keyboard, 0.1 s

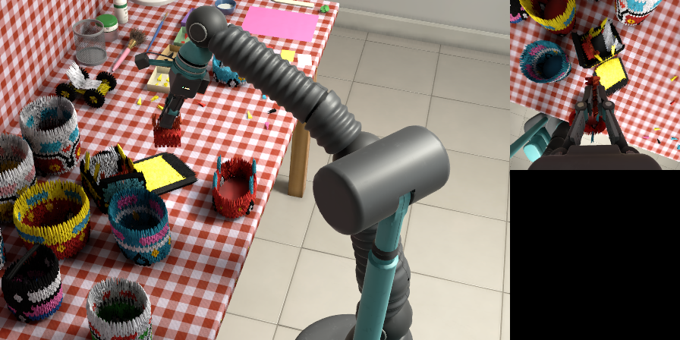R -149 1048 1317, -36 93 -5, -14 0 99, 6. Camera 1260, 2 67 74, 100 -3 0

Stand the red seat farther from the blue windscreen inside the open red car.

> d24 f2 s2 e2
